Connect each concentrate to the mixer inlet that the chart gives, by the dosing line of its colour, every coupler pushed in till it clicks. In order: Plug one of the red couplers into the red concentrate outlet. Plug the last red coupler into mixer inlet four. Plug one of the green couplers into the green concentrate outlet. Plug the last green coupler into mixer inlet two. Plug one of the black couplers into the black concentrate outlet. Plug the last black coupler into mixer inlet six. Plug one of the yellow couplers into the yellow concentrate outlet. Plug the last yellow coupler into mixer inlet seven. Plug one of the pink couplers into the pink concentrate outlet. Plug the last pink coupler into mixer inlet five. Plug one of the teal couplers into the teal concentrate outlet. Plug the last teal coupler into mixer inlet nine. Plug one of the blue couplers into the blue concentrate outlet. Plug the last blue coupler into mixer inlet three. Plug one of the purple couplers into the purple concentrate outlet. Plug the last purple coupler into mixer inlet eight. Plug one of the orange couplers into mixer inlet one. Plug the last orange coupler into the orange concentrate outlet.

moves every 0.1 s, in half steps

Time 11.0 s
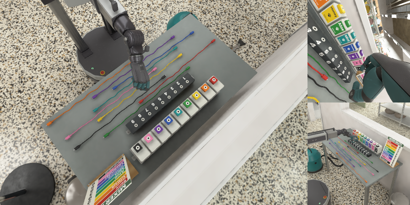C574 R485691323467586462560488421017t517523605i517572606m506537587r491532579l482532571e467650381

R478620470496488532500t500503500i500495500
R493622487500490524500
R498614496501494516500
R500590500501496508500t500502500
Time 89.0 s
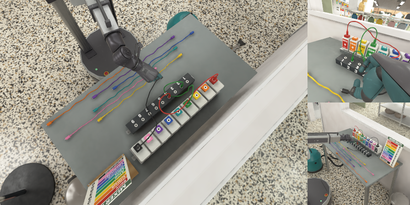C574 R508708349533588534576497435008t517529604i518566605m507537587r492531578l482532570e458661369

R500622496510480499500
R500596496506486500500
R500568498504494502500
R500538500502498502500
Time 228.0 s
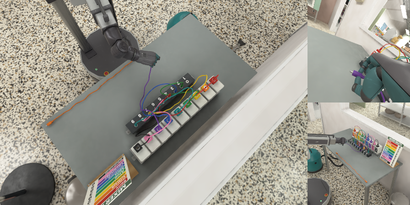C574 R502711367527596506596473498000t518536604i519559604m507532569r492529564l483531556e453665384

R467480377445484490500i503484490
R467486377442484492500
R467490377442484496500
R467492375442482498500
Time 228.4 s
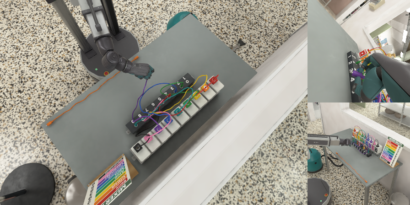C574 R495708341533590471594472521000t518536604i520559604m507532569r492529564l483531556e446663370

R467492375442482500500
R469496375446484502500
R471500374448486504500
R477504372452488504500
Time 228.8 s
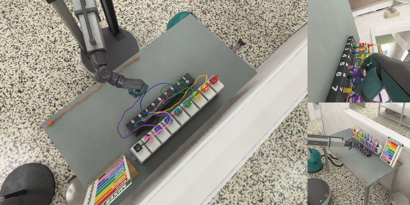C574 R490707317537576447591484539000t518536604i520559604m507532569r492529564l483531556e441665353

R485510373458488505500
R501524386465488505500
R513534401474490504500
R522536425486494503500t502516490i502484489
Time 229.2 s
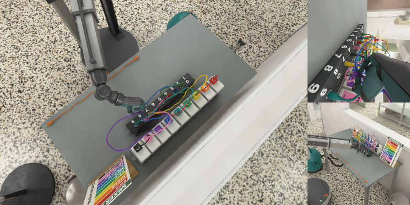C574 R489711290540561432587499550000t518536604i520559604m507532569r492529564l483531556e440671334

R522532449494496502500
R516518477
Rt501512493i501488492
R502502500t501507496i501492496
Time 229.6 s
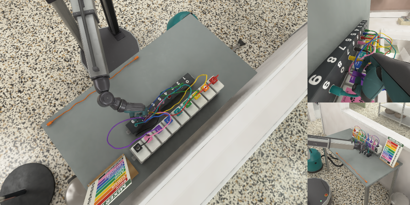C574 R492714285541560431586500551000t517535604i523559604m507532569r492529564l483531556e443675327

hold
hold
Ri499491495
R502500500
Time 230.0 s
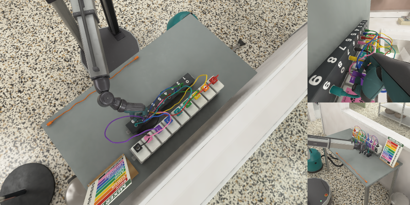C574 R492715285541560431586500551000t518535605i519559605m507532569r492529564l483531556e443675327

hold
hold
hold
hold
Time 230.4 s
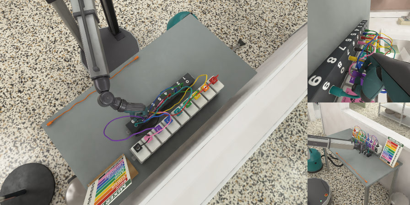C574 R492715286541560431586500551000t518535605i519559604m507532569r492529564l483531556e443675327

hold
hold
hold
hold
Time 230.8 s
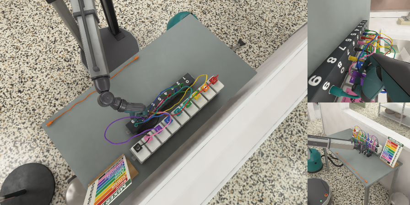C574 R492715286541560431586500551000t518535605i519559604m507532569r492529564l483531556e443675327

hold
R500516502486500493500
R500530502477500486500
R498524502483500489500t500509495i502490494
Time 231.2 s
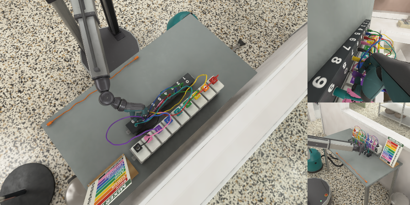C574 R492717286543552427586500551000t518535605i519559604m507532569r492529564l483531556e442681330

Rt500508496i502491495
R500500498498500500500t500509495i502490494
Rt501508496i502491495
hold
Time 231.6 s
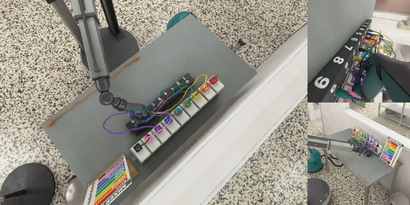C574 R492718286544549425586500551000t518535605i519559604m507532569r492529564l483531556e442683330

hold
hold
hold
hold
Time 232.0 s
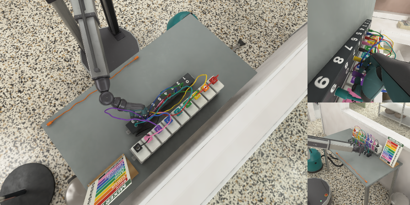C574 R492718286544549425586500551000t518535605i519559604m507532569r492529564l483531556e442683330

hold
hold
hold
hold
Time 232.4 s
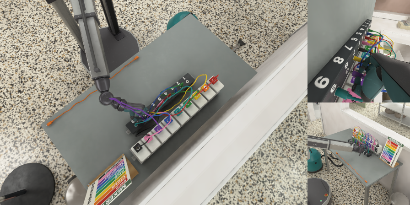C574 R492718286544549425586500551000t518535605i519559604m507532569r492529564l483531556e442683330

hold
hold
hold
hold
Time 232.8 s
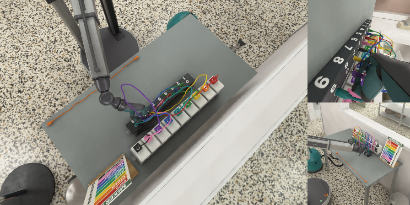C574 R492718286544549425586500551000t518535605i519559604m507532569r492529564l483531556e442683330

hold
hold
hold
hold
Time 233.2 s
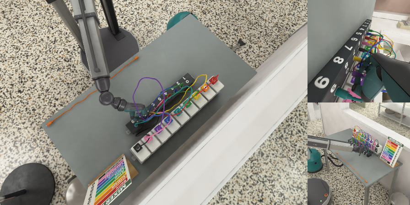C574 R492718286544549425586500551000t518535605i519559604m507532569r492529564l483531556e442683330

hold
hold
R500506500
R500510500
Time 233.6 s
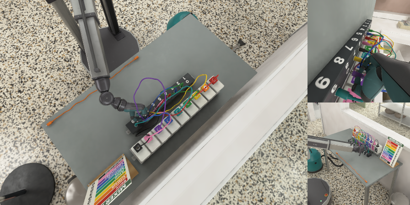C574 R492719286544549425586500551000t518535605i519559604m507532569r492529564l483531556e442683330

R500514498
R500514498
R498512500
R498512502t501510494i502490494
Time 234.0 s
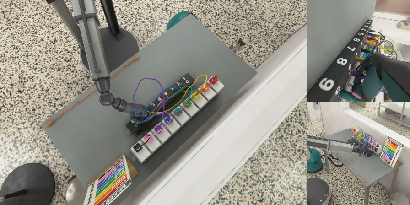C574 R492720286544549425586500551000t518535605i519559604m507532569r492529564l483531556e441685330

R498512502t501512493i502488493
Rt501513492i502487491
Rt502515491i502486490
Rt502516490i501484489
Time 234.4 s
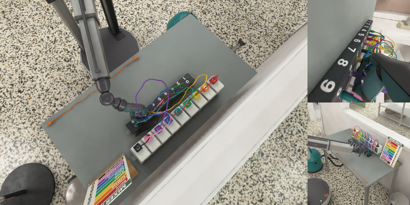C574 R492721286544549425586500551000t517535604i520558603m507532569r492529564l483531556e441685331

hold
hold
hold
R500510496t503520487i503482487
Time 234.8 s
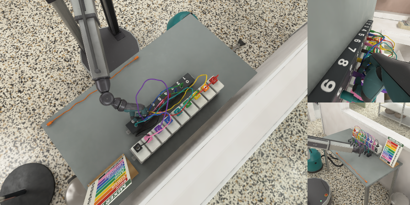C574 R492721286544549425586500551000t517535604i520558604m507532569r492529564l483531556e441685331

R500514496t503520486i503481486
R500518496
R500520496i504481486
R500520496t505520486
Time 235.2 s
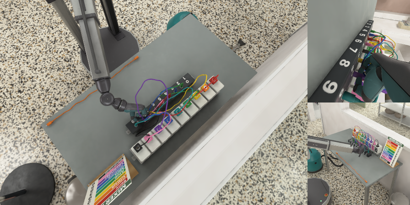C574 R492723286544549425586500551000t515536604i519558603m507532569r492529564l483531556e441687330

R500520496
hold
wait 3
R500510498t505520487m500500501r500500499l500500501
R500506500t504513493i503488492m500500504r499500503l500501504
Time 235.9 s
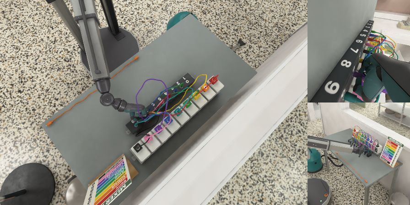C574 R491723286545550425586499551000t515536604i519558603m507532569r492529564l483531556e441687330

R500504500t502503498i500499499m500501507r499501510l501499508
R500502500t502494500i499507501m500503514r499501508l500500510
Rt502493501i499508502m500502509
R500500500t502492501i499508502r500501503l499501507
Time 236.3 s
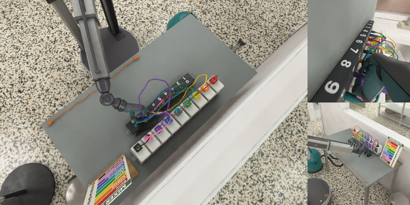C574 R491723286544550425586500551002t517532605i518563604m507534581r491530573l483531565e441687331

R495492510t501496500i499506502m500501503r500501503l500501506
R488482521t500498499i499505501r500501503l500502506
R479466537t499501499m499501503r500501503l500503506
R470450546t500501499i499500500m499501503r500500501
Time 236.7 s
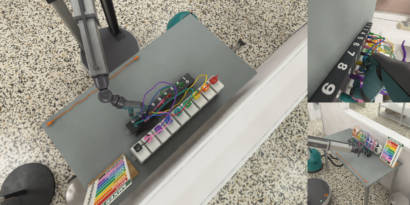C574 R489719291544549425586500551009t518528604i517569606m507535584r491531578l482532571e439683335

R468430552498498500500i500497500l500501502
R466416554m500501502l501500499
R462420557498498500500i500498499
R455438559l501500499
